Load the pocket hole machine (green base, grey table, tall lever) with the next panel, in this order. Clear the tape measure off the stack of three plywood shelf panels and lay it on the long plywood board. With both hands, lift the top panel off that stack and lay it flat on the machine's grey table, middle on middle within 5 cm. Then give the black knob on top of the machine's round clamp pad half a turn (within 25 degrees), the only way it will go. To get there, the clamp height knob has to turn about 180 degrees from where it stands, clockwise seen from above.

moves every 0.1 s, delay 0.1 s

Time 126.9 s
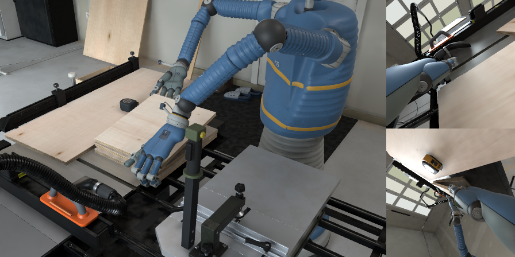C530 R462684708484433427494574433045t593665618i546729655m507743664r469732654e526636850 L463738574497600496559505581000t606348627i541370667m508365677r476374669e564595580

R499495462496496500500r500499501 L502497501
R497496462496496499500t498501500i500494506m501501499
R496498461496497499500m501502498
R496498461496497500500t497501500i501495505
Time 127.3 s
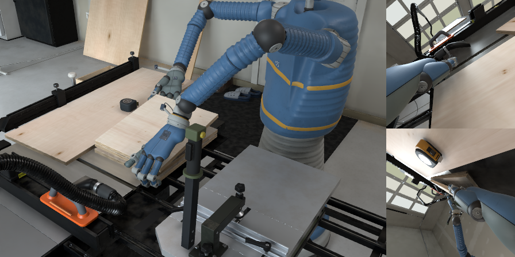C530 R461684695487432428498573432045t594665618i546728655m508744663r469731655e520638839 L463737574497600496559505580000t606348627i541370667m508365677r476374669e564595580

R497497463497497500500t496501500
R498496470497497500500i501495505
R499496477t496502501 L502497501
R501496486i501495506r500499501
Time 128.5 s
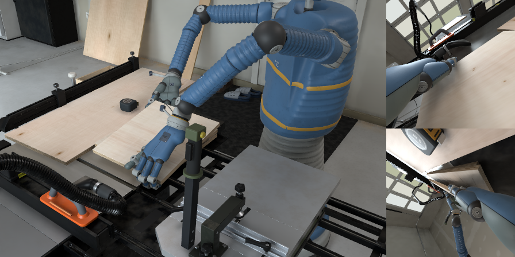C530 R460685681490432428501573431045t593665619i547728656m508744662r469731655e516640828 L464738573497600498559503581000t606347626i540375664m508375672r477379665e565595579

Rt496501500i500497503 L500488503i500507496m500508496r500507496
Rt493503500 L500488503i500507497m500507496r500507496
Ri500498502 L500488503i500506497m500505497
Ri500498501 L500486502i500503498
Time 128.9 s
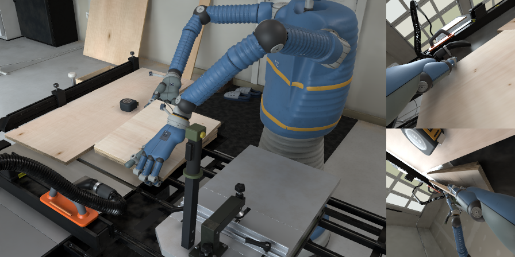C530 R460685682490431428501572431045t595665618i547727656m508744662r469732655e516641828 L464737573497600498559503581000t606347626i540384660m508384666r477388660e566594579

Rt493502501i500499501 L500485502
R501493500t494501501i500499501r500499500 L500479502i500501499e497498504
R501490500i500498502 L499473502
R501487500t492502500i500499501r501499501 L499467502
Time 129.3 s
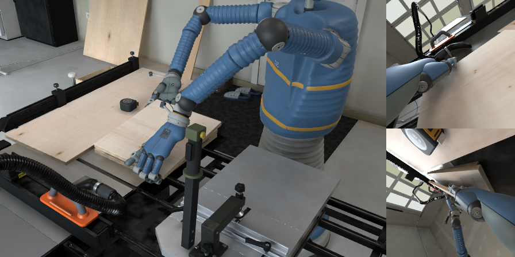C530 R460684682490431429500572430045t593665619i547727656m508744662r469731655e516641828 L464733573497600498559503581000t606347626i540385659m508385666r477389659e568592578

R502486499 L500465502
R502486500t491503500i500500501 L500467503
R502487500t495502500i500500501 L500470503
R502489500i500501500 L499477503
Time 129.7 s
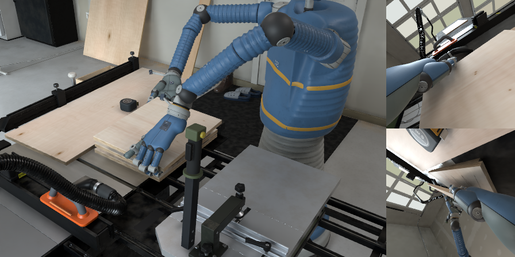C530 R460681682489430429500571430043t588667618i547727656m508744662r470731656e516639829 L464724573496600498559504581000t605347626i540386659m508385666r477389659e572586578

Ri500501499
Rt496501501i500501498r499500500
Rt497500501i500501498r499501499
Rt499500501i500500499 L500493502
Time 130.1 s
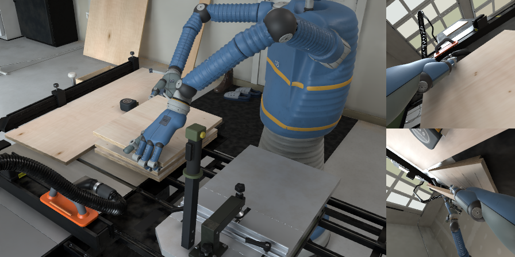C530 R460680682489430429501571430043t587667618i547729654m508744662r470731656e516638829 L464721573496600498559503581000t605347626i540386659m508385666r477389659e572585578

hold
R502491499t499500502 L501488501
R503484498t501499502i500499502 L502481501
R505473497t501499502r500499501 L504471499e502493503
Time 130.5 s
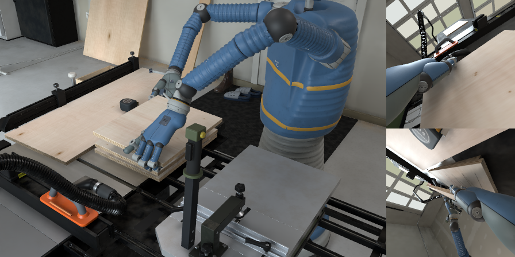C530 R460679681489430429501571430044t589667619i547729653m508744662r469732654e516638829 L464720573496600498559503581000t605347626i540386659m508385666r477389659e573584578

R508464495t501499501 L507461497e508489500
R515456490t501500500 L513453492
R521451485 L520449486
R531454477t502500499 L529452479
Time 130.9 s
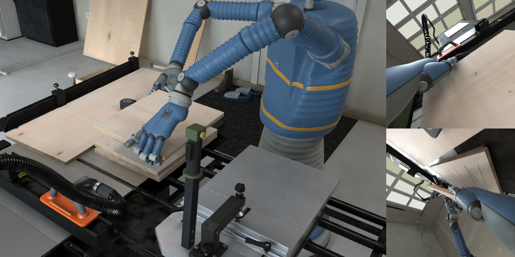C530 R463668679489430429501571430046t593665619i547729654m508744662r469731655e517631832 L467709571496600498559504581000t605347626i540386659m508385666r477389659e582578574

R538462471t499501499 L538459472
R545474465t499501499 L544472467e540493478
R547484462t501500500 L547482463e542500475
R549492461t501500500r501500500e492518477 L548490462e541505476
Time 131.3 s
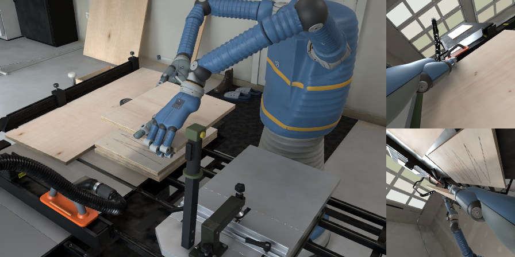C530 R477656668489430429500571430045t594665618i547729655m508744662r469731655e517631832 L480697561495600498559505581000t605347626i540386659m508385666r477390659e600574565

R549496462e491520473 L548493462e541507478
R550496463t501500500i501500500 L548491463
R550496463t499500500 L549491463
R551496462 L550491462
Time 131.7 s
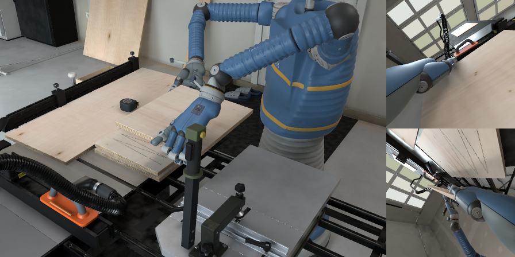C530 R493656654489430430500571429046t596664618i547729654m508744662r470731655e514639824 L497697547495600499559504581000t605347626i540386659m508385666r477390659e621578555

R551496462t499500500 L550493462
R548496463t498501500i499500500r499499501 L547494463
R545496465t497501500 L543494466e525488504
R542496468 L541494469e504458524
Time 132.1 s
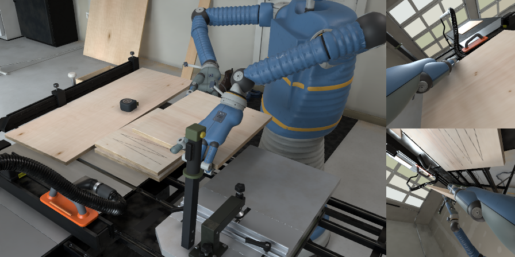C530 R511656641489430430500571429046t594665618i547729654m508744662r470731655e512641810 L514696533495600499559504580000t605347626i540386659m508385666r477390659e640582550

R539495471 L539492471e485437540
R537495472i500499501 L538491472e476437545
R540496470t499501500 L540489470e476447543
R545496465 L544488465e478458538
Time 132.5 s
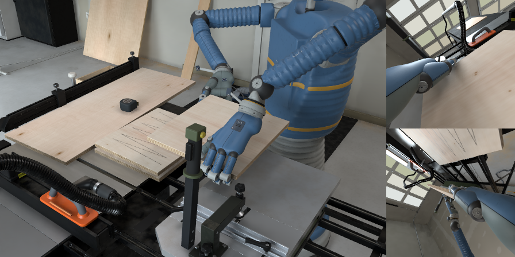C530 R524656630489429430500571429046t592665618i547729654m508744662r469731655e510641795 L527697523496600499560503580000t605347626i540386659m508385666r477390659e639561564

R550496462t499500500i500499501 L549491462e481469530
R551496460t501500500 L550493461e483479522
R548499463t500500501 L548495464e486488514
R543502467 L543496467e488495507
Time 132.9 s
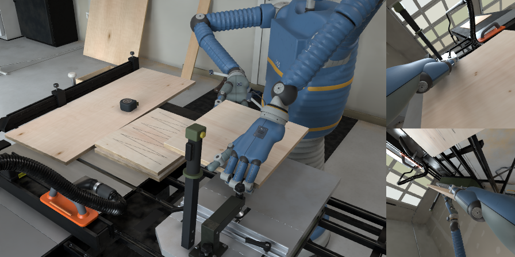C530 R541656616490429430500570429045t593665618i547728654m508744662r469731655e512642775 L544696509495600499559504580000t605347626i540386659m508385666r477390659e637551573

R533512475t500499500 L534502475t501501501e491504498
R522522483t495502500 L523509484e493512489
R512530492t497502500 L512514493e494516485
R506532498t497502500 L504514498e494517484
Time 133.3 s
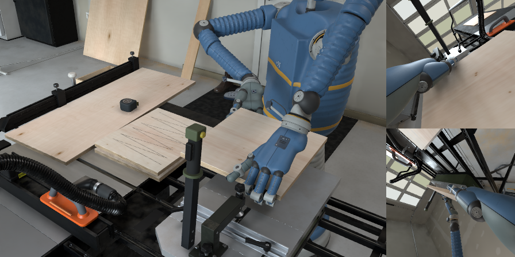C530 R552662607489429430500570429046t594664619i547728654m508744662r469731655e515650764 L556700500495600499559504580000t605347626i540386659m508385666r477390659e637553572

R502526500t501500500 L501507501r500501500e494514487
R501520501t497501500 Le495509492
R501513501t498501500i500500501
R502509501
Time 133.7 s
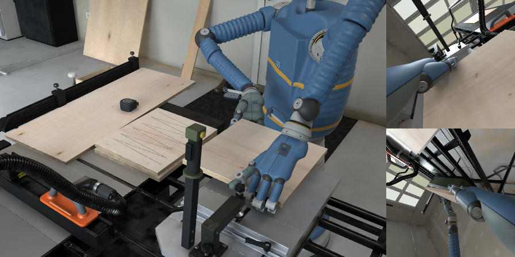C530 R553672607490429430501570428046t594665619i547729654m508744662r469731655e517657763 L556704499496600497559504581000t606347626i540386659m508385665r477389660e638555569

R501505500t501500500i500500501r501500501
Ri500500499
Rt502499500i500499501r500501500 L501495501
Rr500501498
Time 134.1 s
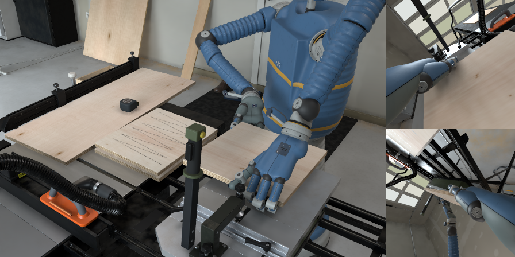C530 R553675607490429430501570429046t594665619i547729654m508744662r470732655e517658763 L556704499497600497559505580000t606348627i540386659m508385665r477390660e638555570

Rt499500500i500499501r500499501
Rt497501500r500498501 L501498501
Li500498501m500498502r500498500
Rt499501500 L501498501i501492505m500490507r500493503
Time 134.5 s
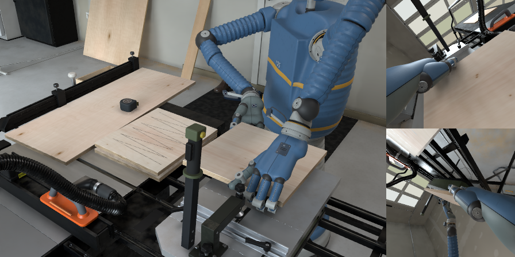C530 R553675607490429430501570429046t592665619i547729654m508744662r470731656e517658763 L556704499497600496559505580000t606348627i540386659m508386665r477390660e638555569

Li501491505m500482511r500489508
Li500492503m500483509r500490507
Li500490503m500486508r500489505
Li500490504m500485507r499491503
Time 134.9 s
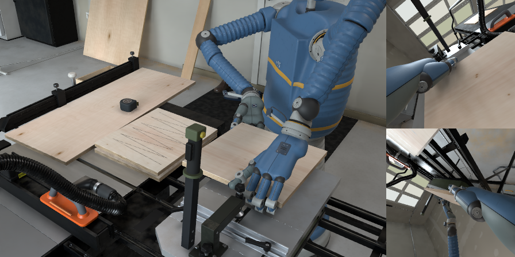C530 R553675607490429430501570429045t593665619i547729654m508744662r470731655e517658763 L556703499496600495559506580000t606348627i541376665m508373672r477378668e639555569

Li501491503m500485507r499492502
L501502501
Ri500499501 L502503501500500500500m500488506r500499499e487505497
L502504502499499501500i500502499m500489506r500502498e486504497
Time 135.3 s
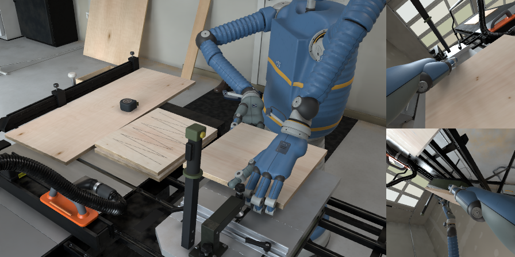C530 R553675607490429430501570429045t593665619i547729654m508744662r470731655e517657763 L556702498496600494559507580000t606348627i542365669m508364676r476369671e639555569

R501503501 L501506502498499502500i499504499r501504499e486505497
R501507502i500501499 L501506501498499503500i499504499m500494504e488506495
R499509510500499500500 L501507501498499503500i500503499m500497503r500504499e488507495
R495507521499497499500 L501506501498499502500i500502500m500498502r500503499e489508494
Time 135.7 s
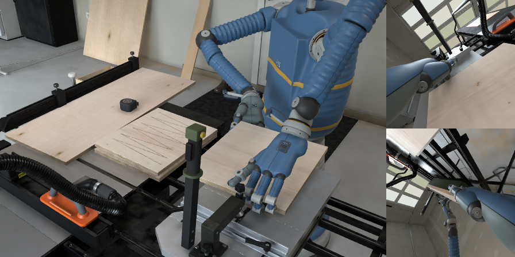C530 R553676607490430430501571429045t593665619i547729654m508744662r470731655e517659763 L555703498492599489558514581000t606348627i541369668m509359679r477372669e639555569

R490504537498495499500 L500506501498498502500m500500502e491509493
R486500549497493499500 L499505501498498502500m500500501e492510492
R484498556497493500500e489491555 L499505501498498502500m500501501e492510491
R483497558496492501500e491488556 L498504501498498501500m500501500e493511490
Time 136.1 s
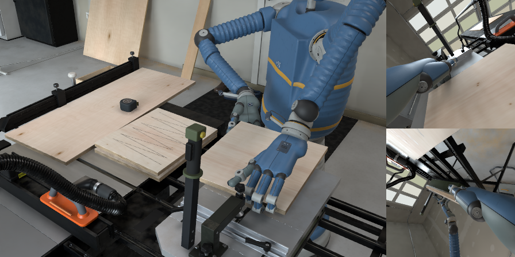C530 R549678622493428431508569428045t593665619i547729654m508744662r470731655e514658780 L554703497488598482555521581000t606348627i541371668m508361679r476374669e639557568

R483497559495492501500e494487555 L499501501498497501500m500502500e493508493
R483497558495492501500 L499497501498497502500
R483490551495490501500 L501487502499496502500m500502499r500499500e490496505
R483479539496489501500 L500476502500494501500m500502499e482484516
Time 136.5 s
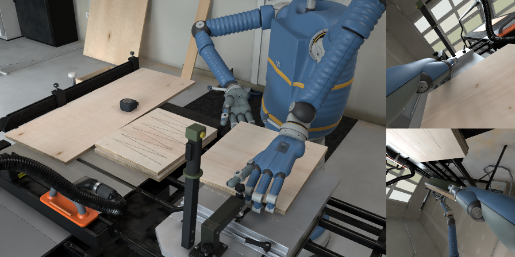C530 R543677640498426432515567427045t593665619i547729654m508744662r470731655e512651800 L553703497487597479552525582000t606348627i541371668m508362679r476375669e639558567

R486471522496489501500 L501464505500491500500m500502498e469471531
R489472509497491501500 L500458510500488500500m500501499e460465543
R494480501497494501500 L503453517498485500500e456461555
R498489499 L507451524496483501500e453461564
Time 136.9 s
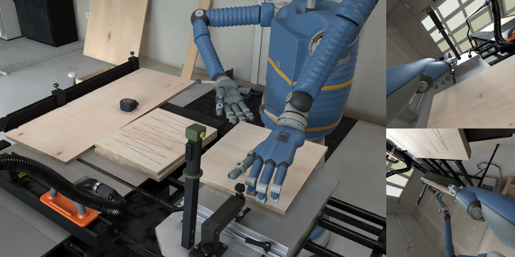C530 R538668648508425435526565428045t593665619i547729654m508744662r470731655e511638805 L553690499488597477539526588000t606348627i541371668m508365677r476374669e630545581

L509456525495484501500e457468561
L509465522496487500500e463477551
L506479513499492499500e472489533
hold
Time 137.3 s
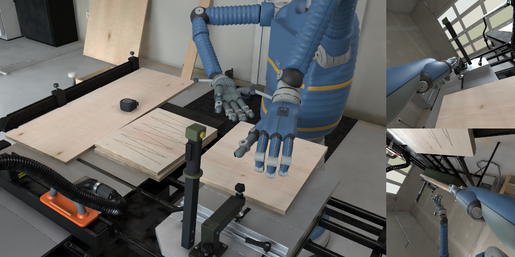C530 R538667648508424436525564427045t593665619i547729654m508745662r470731655e511638804 L556677506491595470523532592000t606348627i541371668m508365677r476374669e620535599

R501498500
L502499500500500499500
hold
hold
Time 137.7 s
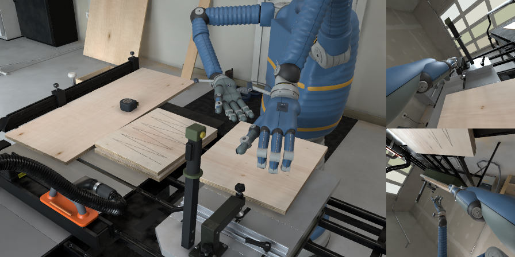C530 R538667647508424436525564427045t593665619i547729654m508745662r470731655e511638804 L556676506493595470522531593000t606348627i541371668m508365677r476374669e618535601

L501497503
hold
hold
R501499503 L501498503
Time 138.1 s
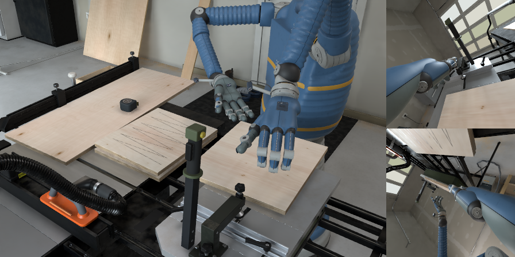C530 R538667648508424436525564427045t593665619i547729654m508745662r470731655e511638804 L556676506493595470522531593000t606348627i541371668m508365677r476374669e618535602

hold
hold
hold
hold
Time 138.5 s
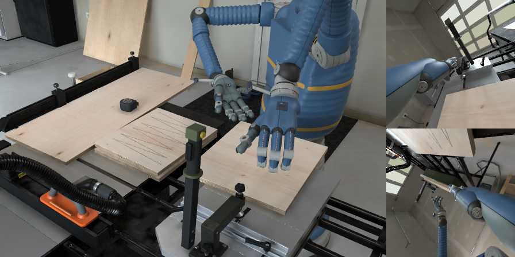C530 R538667648508424436525564427045t593665619i547729654m508745662r470731655e511638805 L556676507493595470522531593000t606348627i541371668m508365677r476374669e618535602

hold
Lt508509506i499497507m500504499r500501500
Lt519547531i495487522m500520494r500513496
Lt501595559i491467527m500549472r501536483
Lt448632564i490469520m501555455r504553459
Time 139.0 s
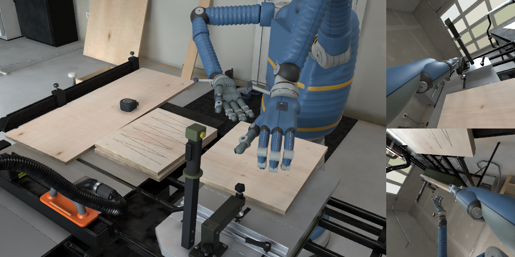C530 R538667648508424436525564427045t593665619i547729654m508745662r470731655e511638805 L556676507493595470522531593000t620374646i538360685m508378673r476382666e618535602

Lt413622540i491483507m503540454r505547451
Li495501503r504524463
Lt458532497i497499500m501505488r501506482
Lt483513496m501502495r501501490
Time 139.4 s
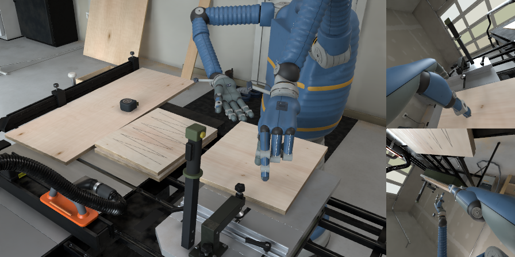C530 R538667648508424436525564427045t593665619i547729654m508745662r470731655e511638805 L556676507493595470522531593101t540509699i527336698m510428624r481435615e618535602

Lt490506498r500501493
Lm500501498
hold
hold
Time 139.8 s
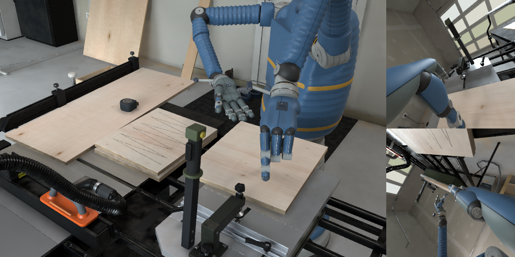C530 R538667648508424436525564427045t593665619i547729654m508745662r470731655e511638805 L556676507493595470522531593110t527517696i527333698m511430620r481435607e618535602

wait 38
R502498496 L499496500500497501500t500492502i500502501
R502498491 L498494498501494502500t500484501i500510502
R503499485 L495490494501488504500t500484501i500510502
R503499483501500500500 L493488491501484506500t500489500i500512501e456504522
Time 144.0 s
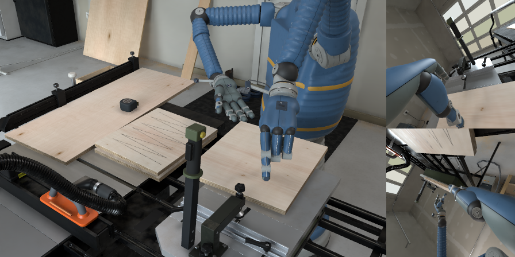C530 R539667645508424436525564427045t593665619i547729654m508745662r470731655e511639802 L555675505492595470515530594091t527503698i527342700m511430620r481435606e614534604

R505499479 L491486490502481507500t500488500i500513500e448507528
R507498477501500500500 L490485489501480507500t500487500i500512500e447510528
R509499474 L490484489501479507500t499487500i499511500e453512523
R507498472m502500501 L491485488501479507500t499489500i499512500e464513511
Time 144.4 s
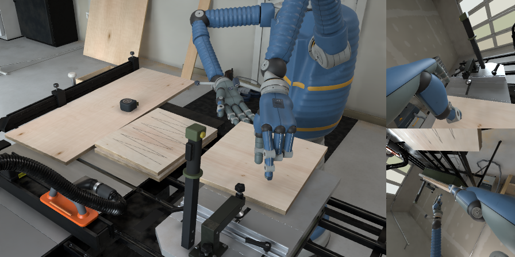C530 R541668637509424435526565428045t593665619i548729654m505744662r470731655e510640795 L551671501491595471488528595069t527488698i527357700m511430620r481435606e599536614

R508498470i499500500m504500501 L491485488501479507500t500490500i500511500e478512498
R509498470 L491486488501479506500t500491500i500511500
R509498471 L491486489502479507500t500491500i500512500
R508497472i498500500m505500500 L491485489502480507500t500492500i500512500
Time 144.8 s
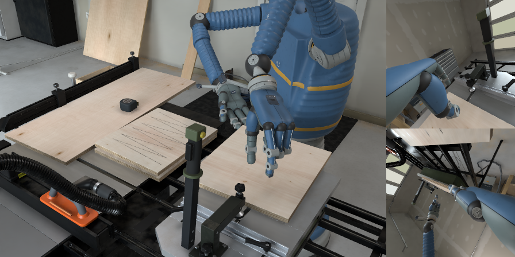C530 R543668626509425434526565429045t593665619i549729654m505744663r470731655e511642786 L548666496490595470460524589050t526477698i526372700m511430620r481435606e595539613

R508497471i497500500m505500499 L491486489502480507500t500491500i501512500
R508498471m506500499 L491486488502480507500t500491500i501512500e492515476
R509498470m506501499 L490486489502480507500t500491500i500506500e491517475
R508498471m507501500 L491485488502480508500t500497500i500505500e489518476
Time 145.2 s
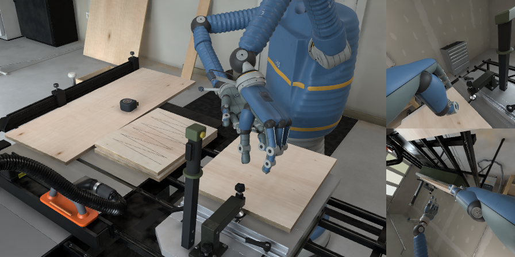C530 R545668616509426434526566429045t593665619i548728655m505744663r470731655e512644777 L544661492490595470437517575032t526466698i527386700m511430619r481435606e594542606

R508497471i496501499 L491485488501480508500i500502500e486520478
R508498474m507501499 L491486488501480508500t500497499i500506499m500500499r500500499e485522478
R507498479m507502498 L491486489501480507500t500499500i500501500m500500501r501500500
R505498486i495501499m508502497 L491486488502480507500t500496499i500503499m500500499r500500499
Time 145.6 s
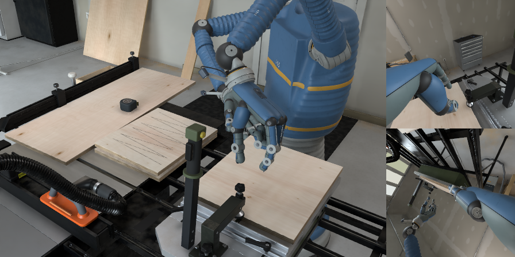C530 R548668607510425434526566429045t593665619i548728655m506745663r470731655e514646769 L540657487489595469418509556028t526463698i527389700m511430619r482435606e590548600

R502497499m508502497 L489487486502480507500t501494499i501505499m500500495r500500496
R500497513m508500499e499502506 L487490483501482507500t500499500i500499500m500500501r500500501
R495495532i496501499m505499500e495497522 L487498481500488505500m500500502r500500502
R491492546498502500500i500501500m502499501e493493534 L488503482i499496501
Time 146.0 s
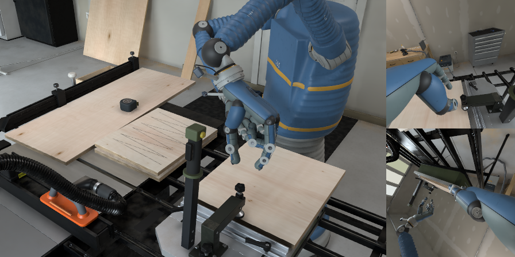C530 R547667611508425434525565429046t593665619i543730653m514745661r470731655e513646771 L535655480489595469406500535026t526461698i528388700m511430619r482435606e584557593

R483486554498505500500i503500501m495500501e492490546 L493504489
R476479555498507501500i503499501m494500501 L497500496499501501500
R470473550498509501500m495499501
R469471543498510501500i501499500
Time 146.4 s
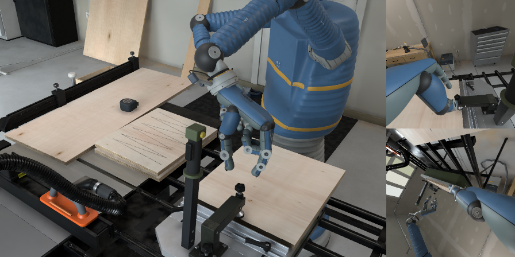C530 R539662628503425433520566427044t593665619i546726658m508745662r470731655e510641790 L533656478489595469406500534027t526462698i527388700m511430619r482435607e582561590

R474475532498509501500i501499500
R481481523497507500500i500499500
R490489513i501505493
hold
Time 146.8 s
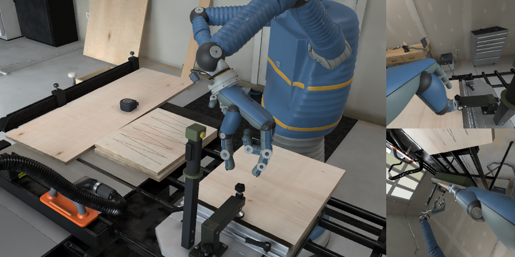C530 R531655637497425434513565425042t593665619i546722662m508745662r470731655e510637800 L533656478488594469406500535027t526462698i527388700m511430619r482435607e582561590

hold
hold
hold
Ri500499500
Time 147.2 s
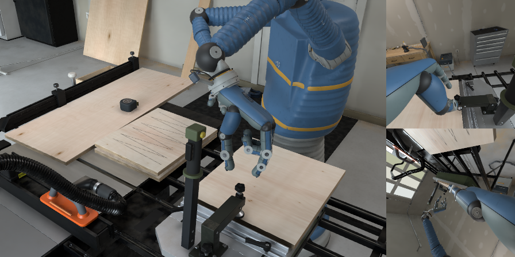C530 R531655637497424435513564424043t593665619i546725660m508745662r470731655e510638801 L533656478488594469406500535027t526462698i527388700m511430619r482435607e582560590

Ri500504494
hold
L501497501
hold
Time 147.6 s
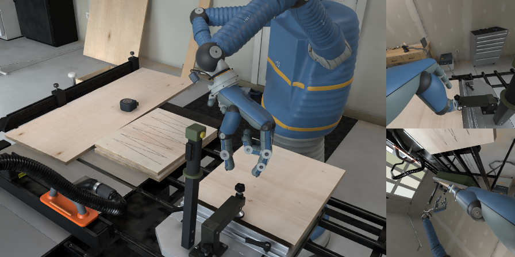C530 R531655637497424435513564424043t593665619i546724661m508745662r470731655e510638801 L533656478488594469406500535027t526462698i527388700m511430619r482435607e582560590

hold
hold
Ri500499500 L501506500
Ri501505494 L500514498
L499523495499500500500
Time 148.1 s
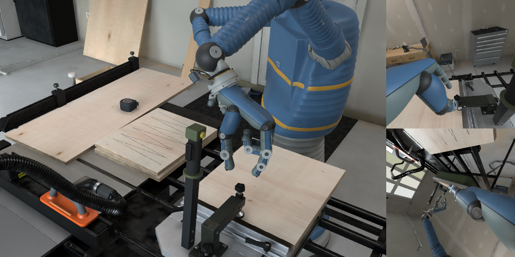C530 R531655637497424435513564424042t593665619i546722663m508745662r470731655e510638800 L533657478488594469406500535027t526462698i527388700m511430619r482435607e581562589

Ri501507491 L498525493e487526487
Ri500500499 L498524493
R501498502500500501500 L498520494
Ri500499500 L500512497
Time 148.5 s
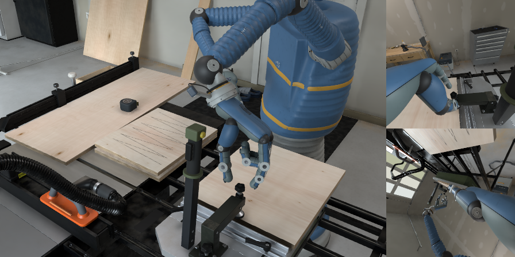C530 R531655637497424435513564424042t593665619i546722663m508745662r470731655e510638801 L532667474489594468406500535027t526462698i527388700m511430619r482435607e579568586

Ri501507491
hold
hold
hold
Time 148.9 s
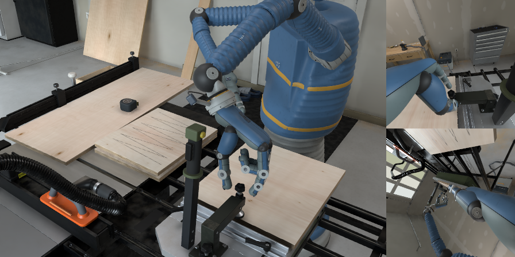C530 R531655637498424435512564424043t593665619i546724661m508745662r470731655e510638801 L532669474488594468406500535027t526462698i527388700m511430619r482435607e578568586

Lt500496500i500505500
Lt500488500i501512500
Lt500488500i501513500
Lt500489500i502513500
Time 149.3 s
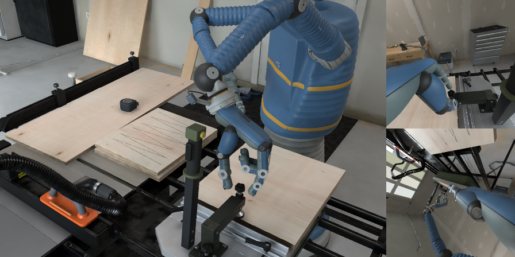C530 R530655637498424435512564424043t593665619i546724661m508745662r470731655e510638801 L532669474488594468406500535016t526455698i528395700m511430619r482435607e578568586

Lt500492500i501506500
Lt500502500i500502500
Lt500497499i500506498m500500498r500500498
Lt501493497i502511496m500501495r500500495
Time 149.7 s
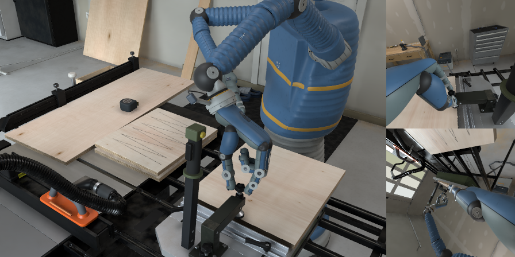C530 R531655637498424435512564424043t593665619i546724661m508745662r470731655e510638801 L532669474488594468406500535009t526451698i529401701m511430619r482435606e578568586

Lt501488497i502513496
Lt501489497m500501495r500500495
Lt501488497i502513497m500500495r500500495
Lt501488497m500500495
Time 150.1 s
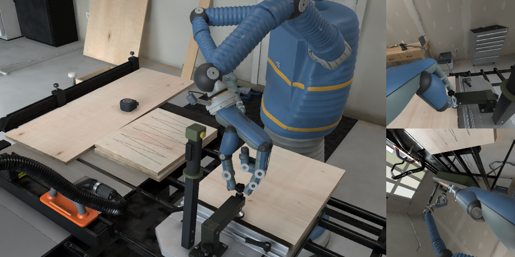C530 R531655637498424435512564424043t593665619i546724661m508745662r470731655e510638801 L532669474488594468406500535007t527449698i529403700m511431613r482435600e578568586

Lm500500495r500499496
Lm500500495r500499496
L501497502500501500500
L501497502500504500500m500500495r500499496
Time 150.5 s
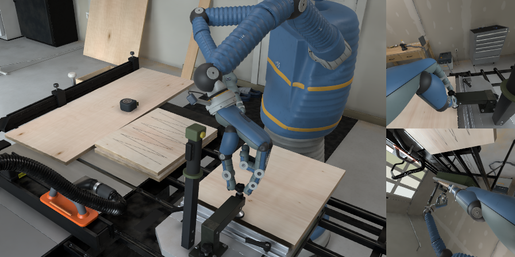C530 R531655637498424435512564424043t593665619i546724661m508745662r470731655e510638801 L532669474488594468406500535007t527449698i529403700m511431607r482434595e578568586

L501497502500508500500
L502497501499513500500m500499497r500498497
L502497501499517501500m500498498r500498498
L503498501499519501500
